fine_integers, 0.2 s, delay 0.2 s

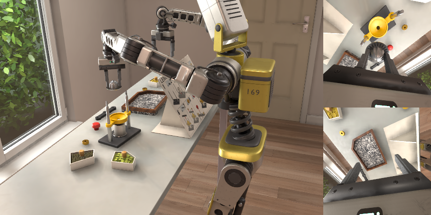R 461 -360 1163, 0 1 -100, -99 16 0, 97. L 541 35 1120, 0 0 -100, 86 50 0, 41. Base. Camera -210 1304 1633, 35 -85 -40, -93 -37 -3
46053,-35998,116258,-20355,23858,62,9675,54068,3526,111990,15654,27177,11,4058,0,0,0

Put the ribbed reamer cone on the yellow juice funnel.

46031,-35997,116259,-20356,23858,49,9675,50501,7953,106877,15545,27254,8,3064,-8,-1,1
